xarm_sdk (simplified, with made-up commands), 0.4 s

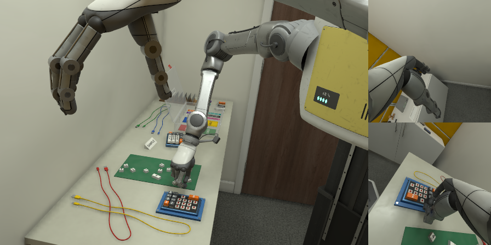R 296 -407 54, -1 -2 -100, 85 53 -2, 1, tips 18 39 122, 19 64 124, 7 48 68, -11 46 61. L 674 35 577, 0 0 -100, -100 0 0, 104, tips 9 10 133, 25 -112 135, 6 -113 135, -11 -113 131. Base. Camera 784 388 697, -47 -79 -39, -87 48 7
right.set_servo_cartesian([296.3, -406.9, 53.9, -178.7, 0.5, 121.8])
right.set_gripper_position(6)
right.move_thumb(17.8, 39.3, 122.4)
right.move_index(18.9, 64.4, 124.0)
right.move_middle(7.0, 48.1, 68.0)
right.move_ring(-11.0, 45.9, 60.7)
left.set_servo_cartesian([673.9, 35.1, 576.6, 179.9, 0.2, -89.9])
left.set_gripper_position(850)
left.move_thumb(8.8, 9.9, 133.1)
left.move_index(24.9, -112.4, 134.9)
left.move_middle(6.5, -112.6, 135.3)
left.move_ring(-11.3, -113.2, 131.3)
base.move(0.0, 0.0, 0.0)

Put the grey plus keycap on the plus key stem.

right.set_servo_cartesian([306.0, -374.8, 45.2, -178.8, 0.1, 136.1])
right.set_gripper_position(0)
right.move_thumb(18.8, 47.0, 119.3)
right.move_index(20.0, 57.3, 120.6)
right.move_middle(7.0, 48.8, 67.3)
right.move_ring(-11.0, 46.6, 59.9)
left.set_servo_cartesian([674.6, 35.4, 576.1, 179.8, 0.2, -90.0])
base.move(0.2, 0.1, 0.0)
